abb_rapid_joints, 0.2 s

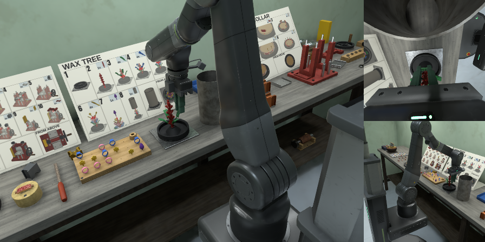R joints -6 23 94 4 62 93, 486 -10 94, 1 7 -100, -100 -1 -1, 15. Torso joints 336. Base. Camera -280 338 584, 76 -35 -54, -47 -88 -10
MoveAbsJ [-5.5,23.4,93.8,4.3,62.1,92.8], vmax, fine, tool0;
g_MoveTo 14.9;
Set_torso [335.7];
Set_base [0.0,0.0,0.0];

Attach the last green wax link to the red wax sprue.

MoveAbsJ [-4.0,23.3,93.1,6.5,63.2,89.8], vmax, fine, tool0;
g_MoveTo 0.0;
Set_base [0.0,0.2,0.1];
